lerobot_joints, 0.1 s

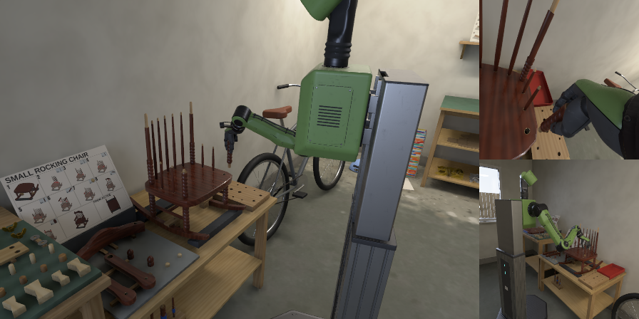R joints 8 34 111 -96 58, 481 -408 292, 4 -6 -100, 56 -83 7, 18, tips 15 27 125, 24 60 126, 6 61 125, -11 42 57. Torso joints 764. Base. Camera 17 917 838, 27 -88 -39, -95 -31 3
{"j1.pos": 7.7, "j2.pos": 34.3, "j3.pos": 111.1, "j4.pos": -95.6, "j5.pos": 58.4, "grip.pos": 19, "thumb_x.pos": 14.8, "thumb_y.pos": 27.4, "thumb_z.pos": 124.7, "index_x.pos": 24.1, "index_y.pos": 60.4, "index_z.pos": 125.8, "middle_x.pos": 5.8, "middle_y.pos": 61.0, "middle_z.pos": 124.9, "ring_x.pos": -10.6, "ring_y.pos": 41.8, "ring_z.pos": 57.3, "t1.pos": 763.8, "forward.pos": 0.0, "left.pos": 0.0, "turn_left.pos": 0.0}

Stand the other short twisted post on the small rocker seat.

{"j1.pos": 8.2, "j2.pos": 31.5, "j3.pos": 109.2, "j4.pos": -90.4, "j5.pos": 52.0, "grip.pos": 4, "thumb_x.pos": 16.1, "thumb_y.pos": 35.4, "thumb_z.pos": 123.1, "index_x.pos": 23.0, "index_y.pos": 55.7, "index_z.pos": 124.7, "middle_x.pos": 5.8, "middle_y.pos": 58.8, "middle_z.pos": 124.7, "ring_x.pos": -10.7, "ring_y.pos": 41.8, "ring_z.pos": 57.2, "t1.pos": 763.8, "forward.pos": 0.0, "left.pos": 0.0, "turn_left.pos": 0.0}
